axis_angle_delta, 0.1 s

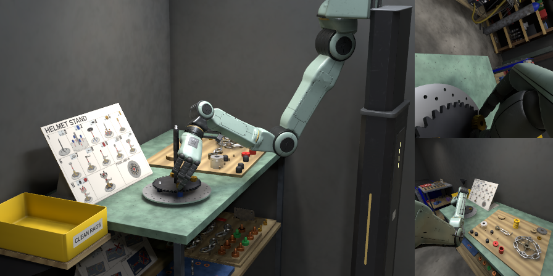R 416 544 66, 33 27 -90, -57 82 3, 11, tips 20 35 149, 21 77 150, 8 52 89, -13 48 79. Camera -607 2163 763, 48 -84 -27, -87 -49 0

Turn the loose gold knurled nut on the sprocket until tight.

position: -0.1 0.1 -0.1; rotation: -0.02 0.03 -1.00 13.8; gripper: 0.0; thumb: 0.2 2.1 -0.6; index: 0.4 -2.0 -0.6; middle: 0.0 0.0 -0.4; ring: 0.0 0.0 -0.4
